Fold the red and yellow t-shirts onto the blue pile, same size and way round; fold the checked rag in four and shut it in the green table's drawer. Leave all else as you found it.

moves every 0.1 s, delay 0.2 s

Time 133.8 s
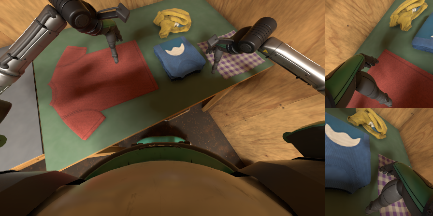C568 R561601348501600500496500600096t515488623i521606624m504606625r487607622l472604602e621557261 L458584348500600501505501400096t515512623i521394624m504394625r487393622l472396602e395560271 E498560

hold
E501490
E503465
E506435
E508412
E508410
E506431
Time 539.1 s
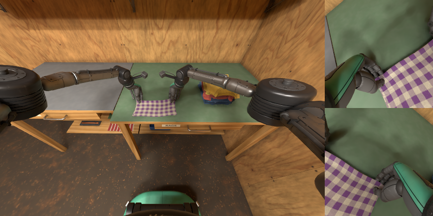C546 R518618379487594470494530595015t515532624i521563625m504562624r487565623l472566610e572547301 L467618379513594469494470405015t515467624i521437625m504437625r487438622l472436609e422538298 E500540

R500499502504500500500 L500498502503500500500i500501500
R500499502503500500500e502495500 L500498502503500500500
R500499501503500500500 L500499501503500500500
L500499501
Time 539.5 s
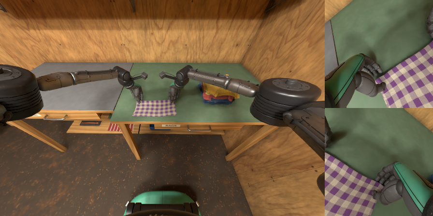C546 R518618380487596474494525597026t515526624i521567625m504567625r487568621l473569609e574547301 L467618380513596474494475403026t515474624i521433625m504433625r487433621l473431609e420538298 E500540

L500499500501500500500
hold
L500500500
R500499501501500500500
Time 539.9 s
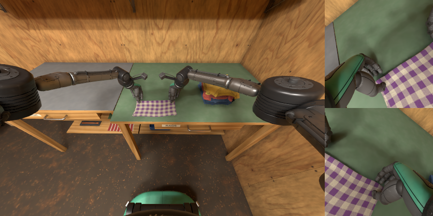C546 R517618380487596477494522597026t515526624i521567625m504567625r487568621l473570609e575545301 L467618380513597477494478403025t515474624i521433625m504433625r487433621l473431609e420537297 E500540

R500499504502500500500 L500500503502500500500
R500499507504500500500 L500499506504500500500
R500498508507501500500 L500498509507500500500
R500496507508501500500 L500496508508500500500
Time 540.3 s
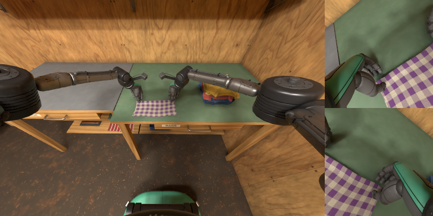C546 R518618381487597479494521598026t515526624i521567625m504567625r487568621l473570609e575546301 L467618381513597479494480402025t515474624i521433625m504433625r487433621l473431609e420537297 E500540

R501492505508500500500 L500492505508500500500
R500488502506500500500 L500488501506500500500
R500484499505500500500 L500484499505500500500
R500483498505500500500 L500482499505500500500
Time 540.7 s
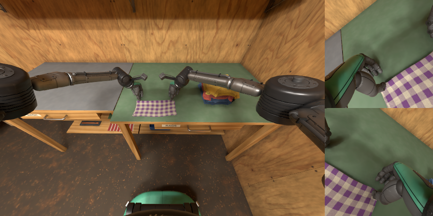C546 R518616385487599489494510599026t515526624i521567625m504567625r487568621l473570609e576545300 L467616384513599489494490401025t515474624i521433625m504433625r487433621l473431609e418536297 E500540

R500484498504500500500 L500484498504500500500
R500485497502500500500 L500485497503500500500e494489497
R500485495502500500500 L499486495e494487496
R500485493 L500485493502500500500e492489495
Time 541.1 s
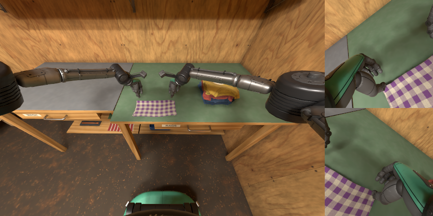C546 R518609384487599496495504600026t515526624i521567625m504567625r487568621l473570609e580542300 L467609384513599495494496400025t515474624i521433625m504433625r487433621l473431609e415532295 E500540

R501487491502500500500 L501486491e491491494
R500488491 L500488491501500500500
R500491492501500500500 L500490493501500500500
R500493494 L500493494501500500500
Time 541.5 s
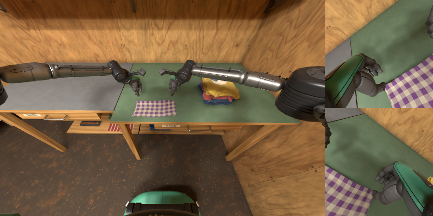C546 R518604381487599498495501600026t515526624i521567625m504567625r487568621l473570609e584539299 L467604381513599498494499400025t515474624i521433625m504433625r487433621l473431609e412528293 E500540

R500497497
R500498499
hold
hold
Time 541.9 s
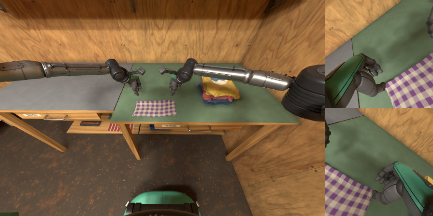C546 R518601380487599499495500600026t515526624i521567625m504567625r487568621l473570609e587537298 L467601380513599499494500400025t515474624i521433625m504433625r487433621l473431609e409526292 E500540

R502498494502500500500t500497500i500503500m500503500r500503500l500503500 L500499498500503500500t500503500i500496500m500497500r500497500l500497500
R505495486503500500500t500492500i500509500m500508500r500509500l500509500 L499499497501506500500t500506500i500494500m500494500r500494500l500494500
R508493478505500499500t500490500i500510500m500510500r500510500l500510500e521492490 L499499496501510499500
R510492473506501499500 L499499495501513499500i500497500
R511493469507501500500 L499499494501515500500
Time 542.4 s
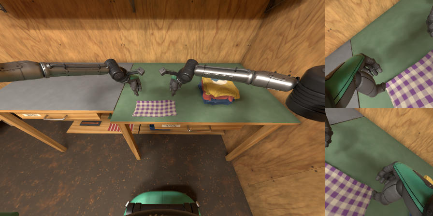C546 R518601377487599501495498600032t515523624i521570625m504571625r487571621l473573610e590537296 L467601379513599499490500401031t515476624i521430625m504430625r487430621l473428609e408526291 E500540

R512495467507501500500 L499500494501516500500
R513496468507501499500 L500500494500516499500
R513496469507501499500 L499499494500516499500
R514498469507501499500e521500482 L499499494501517500500
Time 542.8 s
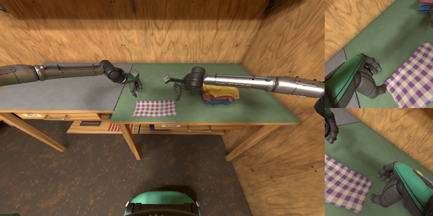C546 R523598366488599512496488599046t515516624i521577625m504578625r487578621l473580609e601535290 L467601377512599497470501405037t515479624i521427625m504427625r487427621l473425609e405528289 E500540

R514499470507500499500 L499499494501517500500
R514500472507500499500 L499500493501517499500
R514500473507501499500 L499500494501517499500e498507498
R514501473508501499500 L499500494501516500500e500507500
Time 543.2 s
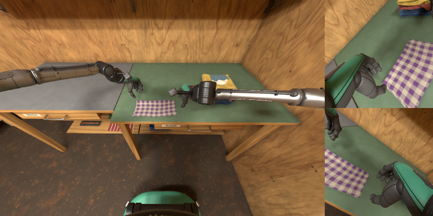C546 R529596353489597523497477597046t515516624i521577625m504578625r487578621l473580609e610536282 L466601374512599495448502414037t515479624i521427625m504427625r487427621l473425609e403533288 E500540

R514502473509501499500 L500500494501516500500e501509501
R515505473510501499500 L500501493500517500500e502511501
R516507474511502499500 L500502493500517500500e503510501
R516510474511501499500 L500502493501517499500e504509503
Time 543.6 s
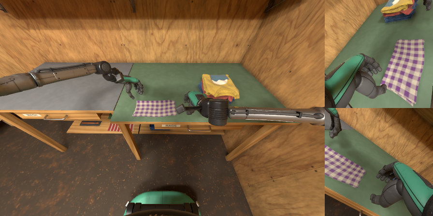C546 R534596342491594534498465594047t515516624i521578625m504578625r487578621l473580609e617538274 L466601372511599494430503429037t515479624i521427625m504427625r487427621l473425609e402536287 E500540

R516513474511501499500 L500503493501516499500
R517515475511502499500 L499505493501516500500
R516516476511502500500 L499505494501516500500
R516518478511501499500 L499506494500517500500
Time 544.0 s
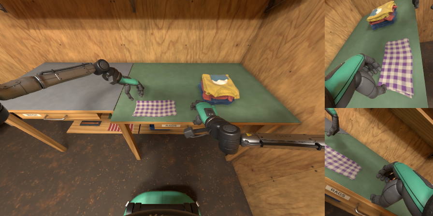C546 R541600332493587549499451587047t515516624i521578625m504578625r487578621l473580609e623543264 L466602369510599492415504448037t515479624i521427625m504427625r487427621l473425609e404540288 E500540

R517520480511501499500 L500506494500517500500
R517522483511501499500 L500507494501516500500
R516522485512502499500 L500508495501516500500
R515523489512502499500 L500508496500514500500
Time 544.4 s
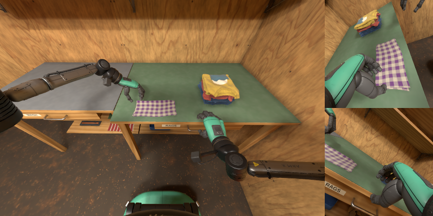C546 R548607323495578562500438578047t515516624i521578625m504578625r487578621l473580609e626548256 L466605366508599491405504469037t515479624i521427625m504427625r487427621l473425609e407543290 E500540

R514525491512502499500 L500509497500511500500
R514530493512501499500e491523504 L500512498500508500500
R513533493513501499500e489528503 L500514498500507500500
R513536495512502499500e486530504 L500515498500506500500
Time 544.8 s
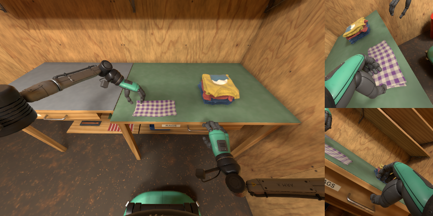C546 R555616319497567575501425567047t515516624i521578625m504578625r487578621l473580609e624554255 L466608364506599490401505489037t515479624i521427625m504427625r487427621l473425609e412546292 E500540

R511535496511502499500 L500515498500505500500
R509529497509501499500 L500513498500503500500
R506521498506501499500e490520498 L500510499501503500500
R503511499503501499500
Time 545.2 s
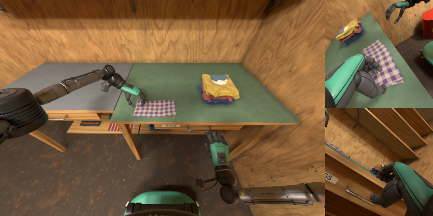C546 R560630317499552585501415552047t515516624i521578625m504578625r487578621l473580609e619566257 L465615364505599490400505498037t515479624i521427625m504427625r487427621l473425609e416550294 E500540

R501504499
L499499500
hold
hold
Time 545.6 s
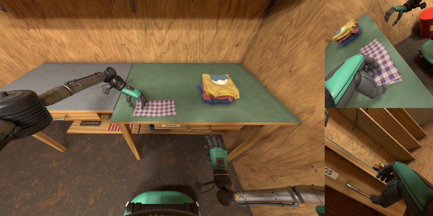C546 R561635316500547588500412547047t515516624i521578625m504578625r487578621l473580609e616571257 L466617363505599490400505501037t515479624i521427625m504427625r487427621l473425609e417551294 E500540

hold
L500501500
L500502500
L501503500
L500503500
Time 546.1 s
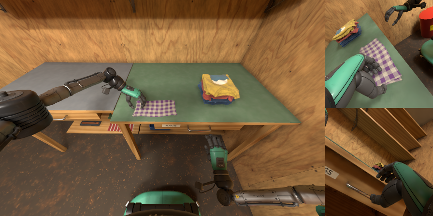C546 R561635316500547588500412547047t515516624i521578625m504578625r487578621l473580609e616571257 L465617363505599490400505500037t515479624i521427625m504427625r487427621l473425609e417551294 E500540

L500504500
L500504500
R500500500 L500504499
L500504499
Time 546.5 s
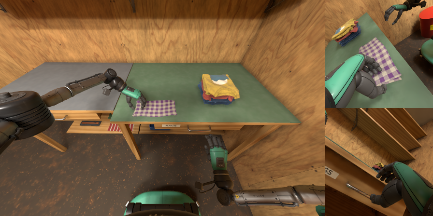C546 R561635316500547588500412547047t515516624i521578625m504578625r487578621l473580609e616571257 L465619363505599490400505500037t515479624i521427625m504427625r487427621l473425609e417552294 E500540

L500503500
L500503500
hold
hold
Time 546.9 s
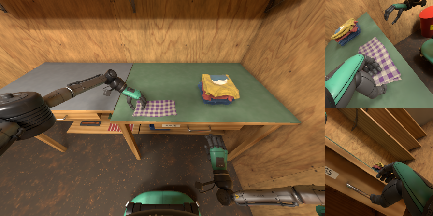C546 R561635316500547588500412547047t515516624i521578625m504578625r487578621l473580609e616571257 L465620364505599491400505500037t515479624i521427625m504427625r487427621l473425609e418552295 E500540

Lt500495500i500505500m500504500r500505500l500504500
hold
Li500505500m500504500r500505500l500504500
Lt500495500i500505500m500505500r500505500l500505500
Li500505500r500505500
Lt500495500i500505500m500505500r500505500l500505500
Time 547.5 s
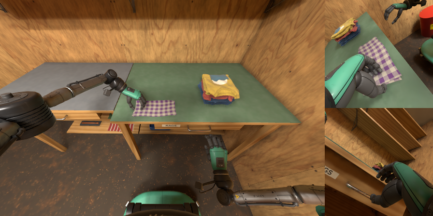C546 R561635316500547588500412547047t515516624i521578625m504578625r487578621l473580609e616571257 L465620364504599491400505500032t515478624i521432625m504431625r487432621l473429609e418552295 E500540

Lt500494500i500506500m500505500r500505500l500505500
Li500505500m500505500r500505500l500505500
Lt500493500i500506500m500505500r500505500l500505500
Lt500492500i500506500m500505500r500505500l500505500
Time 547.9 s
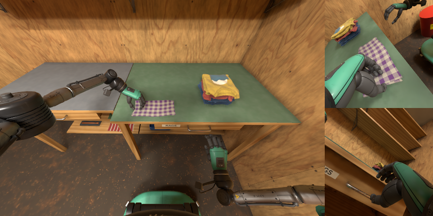C546 R561635316500547588500412547047t515516624i521578625m504578625r487578621l473580609e616571257 L465620364504599491400504500024t515476625i521438626m504436625r487438622l473435609e418552295 E500540

L501504499t500492499i500506500m500505500r500505500l500505500
Lt500490499i500506500m500505500r500505500l500506500
Lt500491499i500506499m500505500r500505500l500506500
Lt500493499i500506498m500505500r500505500l500506500
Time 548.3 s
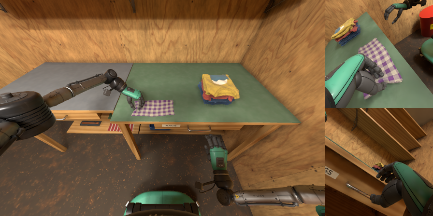C546 R561635316500547588500412547047t515516624i521578625m504578625r487578621l473580609e616571257 L465620364504599491400504500013t515472625i521445626m504442625r487444622l473441609e418552295 E500540

L499504499499500500500t500493499m500505500r500505500l500506500
Lt500494500m500502500r500504500
Lt500493498
Lt502481493i499510496m501505498
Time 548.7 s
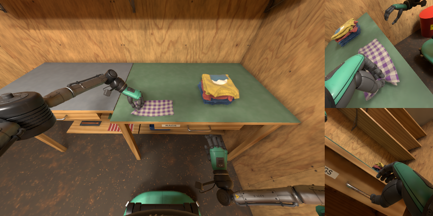C546 R561635316500547588500412547047t515516624i521578625m504578625r487578621l473580609e616571257 L466620364505599491400505500002t515466625i521450625m504447625r487450622l472449610e418552295 E500540

Lt503471487i498516493m501509496
Lt504467485i497518492m501509496
hold
Li497518492
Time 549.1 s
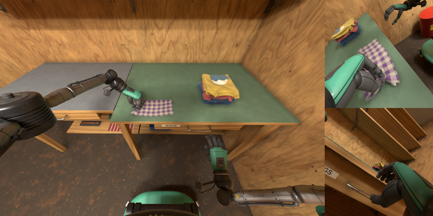C546 R561635316500547588500412547047t515516624i521578625m504578625r487578621l473580609e616571257 L466620364505599490400505500000t515464625i522450625m504448625r487453622l473451610e418552295 E500540

Lm500509496
Lt503467484i496518491m500510495
Li497518491
hold
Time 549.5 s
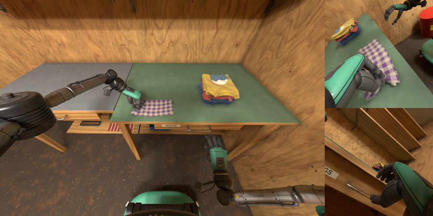C546 R561635316500547588500412547047t515516624i521578625m504578625r487578621l473580609e616571257 L466620364505599490400505500000t516464625i522451625m505449625r487453622l473451610e418552295 E500540

hold
Lm500510496
L499502499
L500499499501500501500e495495499
L501495500503500501500i498520491e491492498
L502489500504499501500m501509495
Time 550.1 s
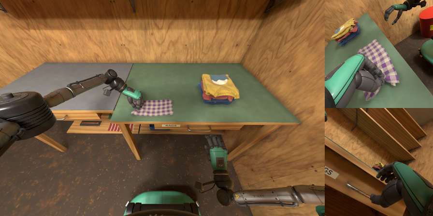C546 R561635316500547588500412547047t515516624i521578625m504578625r487578621l473580609e616571257 L466620363505599490400505500000t515463625i520450626m504449626r487453622l473451610e418552295 E500540

L504485500505499501500
L506484500506500501500t504466484
L508485500505500501500
L509486500502500501500
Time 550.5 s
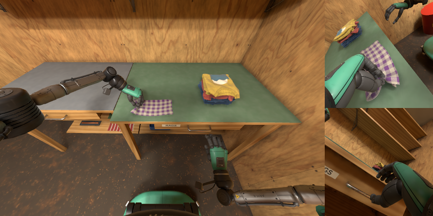C546 R562635316500547588500412547047t515516624i521578625m504578625r487578621l473580609e616571257 L467615364503600497400503500000t515463625i522450625m504450625r487453622l473451610e414549293 E500540

L510486501501500502500
L512486500500500502500
L514487500500500502500
L515489501500500502500
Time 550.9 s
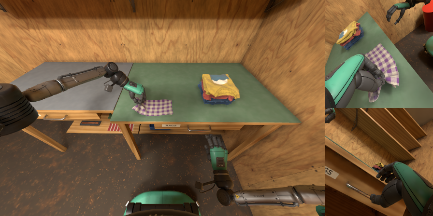C546 R562635316500547588500412547047t515516624i521578625m504578625r487578621l473580609e616571257 L471609364501600500400501500000t515463625i522450625m504450625r487453622l473451610e412546293 E500540

L515491501500500503500
L515493501500500503500
L516494500500500504500e511490506
L517495500500499504500
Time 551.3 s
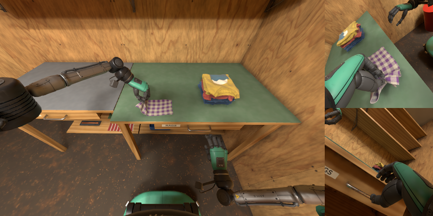C546 R561635316500547588500412547047t515516624i521578625m504578625r487578621l473580609e616571257 L476605364497600500400497500000t516463625i522450625m504450625r487453622l473451610e415543295 E500540

L518494500500499505500
L517496500500499505500
L518496500501500505500
L518497500500500504500
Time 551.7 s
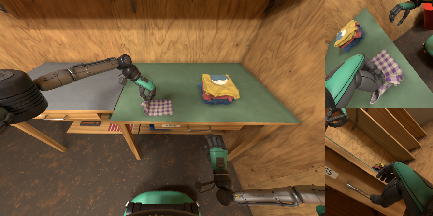C546 R561635316500547588500412547047t515516624i521578625m504578625r487578621l473580609e616571257 L483603364491600500400491499000t516463625i522450625m504450625r487453622l473451610e420540297 E500540

L518499500500499505500
L517500501500499505500
L518501501501499506500
L517502501501499507500
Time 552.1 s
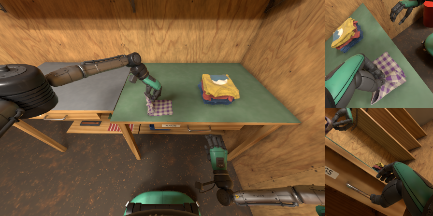C546 R561635316500547588500412547047t515516624i521578625m504578625r487578621l473580609e616571257 L490602365484599500401484498000t516463625i522450625m504450625r487453622l473451610e426538300 E500540

L517504500501499507500
L516505500500499506500
L514505500500500505500
L511505500501500504500e516497502
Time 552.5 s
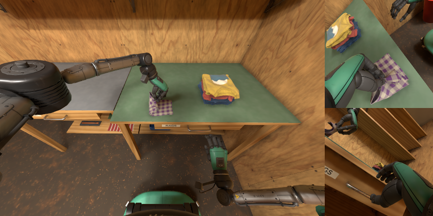C546 R561635316500547588500412547047t515516624i521578625m504578625r487578621l473580609e616571257 L497604365475597500403475497000t516463625i522450625m504451625r487453622l473451610e434537302 E500540

L506503500
hold
L500500500500500500500
hold
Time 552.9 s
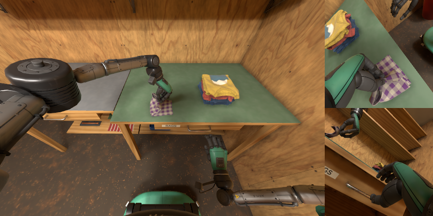C546 R561636316500547588500412547047t515516624i521578625m504578625r487578621l473580609e616571257 L500605365471596501404471496000t516463625i522450625m504451625r487453622l473451610e441537303 E500540

hold
hold
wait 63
L502500500501500502500
L503500500502500504500
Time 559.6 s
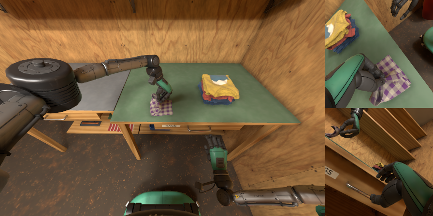C546 R561635316500547588500412547047t515516624i521578625m504578625r487578621l473580609e616571257 L501605365471596501404471496000t516463625i522450625m504451625r487453622l473451610e441537303 E500540

L504500499503500505500
L505501499504500506500
L506503499505500508500
L507504499505501509500
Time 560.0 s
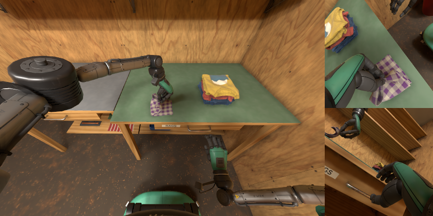C546 R561636316500547588500412547047t515516624i521578625m504578625r487578621l473580609e616571257 L502606365465594503406466495000t516463625i522450625m504451625r487453622l473451610e443536303 E500540

L507504499505501509500
L507504499505500509500
L506505500505500509500
L506506500505500509500
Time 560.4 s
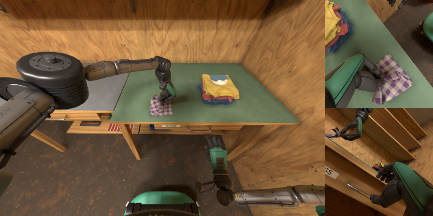C546 R561636316500547588500412547047t515516624i521578625m504578625r487578621l473580609e616571257 L504607365454588510411455493000t516463625i522450625m504451624r487453622l473451610e448534303 E500540

L507507499505501509500
L507506499505501509500
L506507499506500509500e514505498
L506508499506500508500e513510499
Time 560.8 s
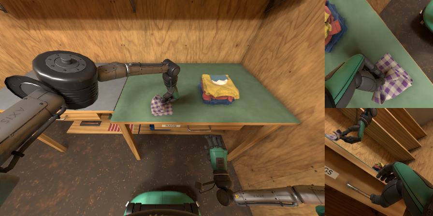C546 R561635316500547588500412547047t515516624i521578625m504578625r487578621l473580609e616571257 L506609366443581516418444490000t516463625i522450625m504451624r487453622l473451610e455534303 E500540

L507510499505501508500e516513498
L507510500505501509500e519514496
L506512499505500509500e519514495
L505511499505500508500e518513495
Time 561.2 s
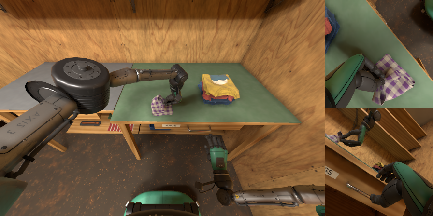C546 R562635316500547588500412547047t515516624i521578625m504578625r487578621l473580609e616571257 L509612365434572522425435486000t516463625i522450625m504451624r487453622l473451610e461537302 E500540

L505509500504500506500e515511494
L504507500502501504500e512509495
L502504500501501503500e507505497
Le502502498
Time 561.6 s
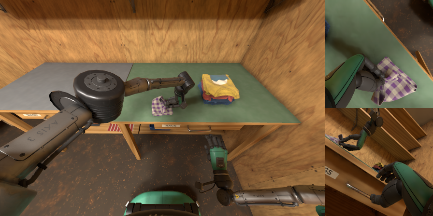C546 R561635316500547588500412547047t515516624i521578625m504578625r487578621l473580609e616571257 L510616366427563526432429482000t516463625i522450625m504451624r487453622l473451610e468543300 E500540

L500499500501500500500
hold
L500500499
hold
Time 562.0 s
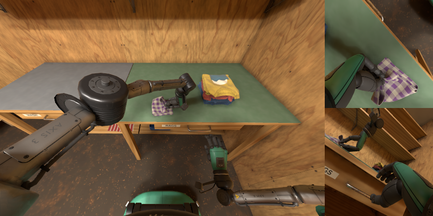C546 R561635316500547588500412547047t515516624i521578625m504578625r487578621l473580609e616571257 L511617366426562527433428481000t516463625i522450625m504451624r487453622l473451610e470544299 E500540

hold
hold
L500499500499500497500i497519491
L501499500498500495500t502476490i498511495m500501498r500496500l499496500
L501498500498500493500t501495497i499496499m500491500r500486501l499488501e487503504
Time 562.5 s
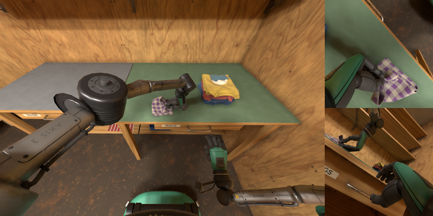C546 R561635316500547588500412547047t515516624i521578625m504578625r487578621l473580609e616571257 L511617365426562527433428481000t516463625i522450625m504451624r487453622l473451610e470544299 E500540

L502498500499500493500t500508500i499487501m500489500r500484500l499480501
L502498500499500493500t499512500i499486499m500485501r501489500l500486500
L502498500498501493500t500513501i499487499m500489501r500493499l501493499e488504502
L502498500498501493500t500505500i500495499m500494501r500496500l501498499
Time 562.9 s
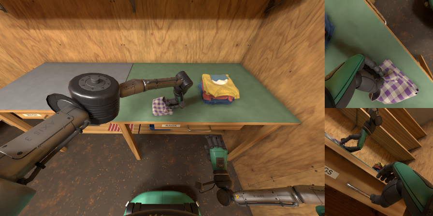C546 R561635316500547588500412547047t515516624i521578625m504578625r487578621l473580609e616571257 L512617365433569525426435483008t515464624i521441626m504442624r487439622l471436611e465544300 E500540

L501499500499500493500
L502498500499500493500
L501498500498500493500
hold
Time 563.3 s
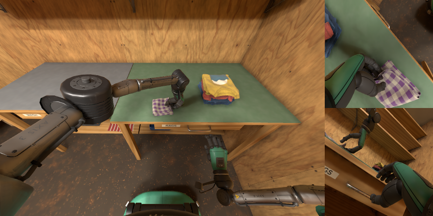C546 R561635316500547588500412547047t515516624i521578625m504578625r487578621l473580609e616571257 L513616366440576524420442485024t515473624i521434625m504434625r487434622l473432610e460545301 E500540

hold
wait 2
L500500500500500498500
L499500500499500495500
L499500500498501492500
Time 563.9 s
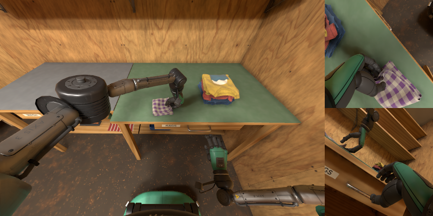C546 R561635316500547588500412547047t515516624i521578625m504578625r487578621l473580609e616571257 L513616365444580523417446486024t515473624i521434625m504434625r487434622l473432609e457546302 E500540

L499499499497501490500
L500499499497501489500
L500499500497500488500
L500500500497500488500
